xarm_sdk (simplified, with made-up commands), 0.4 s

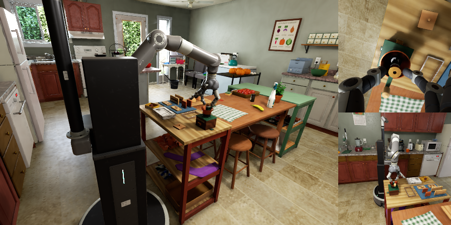R 95 -649 984, 0 0 -100, 91 41 0, 37, tips 0 -31 176, 30 124 157, 0 29 178, -30 123 159. Base. Camera -796 77 1362, 83 -40 -38, -42 -91 3
arm.set_servo_cartesian([94.5, -649.4, 983.5, -179.8, 0.1, 114.3])
arm.set_gripper_position(208)
arm.move_thumb(0.0, -31.4, 175.7)
arm.move_index(30.3, 124.4, 157.3)
arm.move_middle(0.0, 29.2, 178.2)
arm.move_ring(-30.3, 122.7, 158.9)
base.move(0.0, 0.0, 0.0)

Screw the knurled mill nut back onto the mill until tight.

arm.set_servo_cartesian([94.3, -649.0, 983.5, -179.8, 0.1, 113.6])
arm.set_gripper_position(150)
arm.move_thumb(0.0, -26.4, 175.7)
arm.move_index(30.3, 123.7, 157.7)
arm.move_middle(0.0, 24.2, 178.2)
arm.move_ring(-30.3, 125.2, 156.4)
